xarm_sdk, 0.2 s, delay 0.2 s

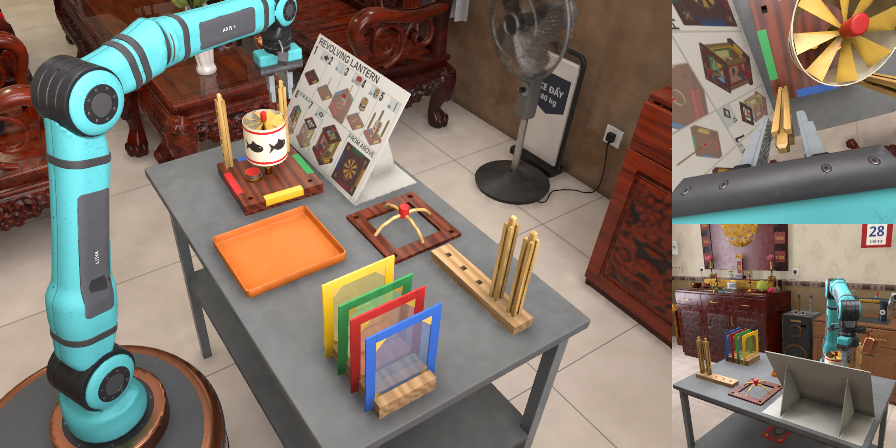R 762 99 196, 0 0 -100, -93 38 0, 34. Base. Camera -209 -936 918, 58 51 -63, 65 -76 -1
arm.set_servo_cartesian([762.3, 98.5, 196.2, -180.0, -0.1, -112.3])
arm.set_gripper_position(259)
base.move(0.0, 0.0, 0.0)

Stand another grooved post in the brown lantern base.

arm.set_servo_cartesian([762.5, 98.8, 233.1, -179.9, -0.1, -112.3])
base.move(0.1, -0.1, 0.0)
